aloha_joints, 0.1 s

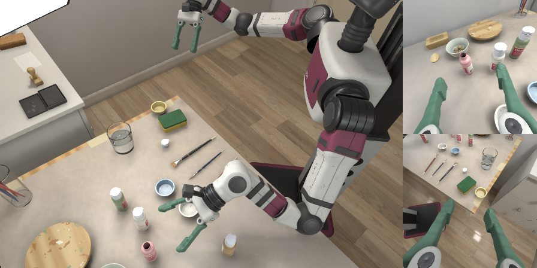R joints 57 36 66 -103 105 -42, 543 -160 216, 15 68 -72, 92 -37 -16, 62. L joints 5 37 121 -1 -80 -130, 479 462 99, 71 45 -54, 56 -82 5, 100. Torso joints 628. Camera 381 719 819, 7 -62 -78, -99 -12 1
[0.094, 0.654, 2.105, -0.013, -1.400, -2.265, 1.00, 0.992, 0.629, 1.152, -1.800, 1.839, -0.741, 0.62, 0.628]

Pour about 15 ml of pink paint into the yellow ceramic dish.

[0.167, 0.594, 2.039, -0.061, -1.470, -2.322, 1.00, 0.928, 0.678, 1.224, -1.750, 1.788, -0.603, 0.62, 0.628]
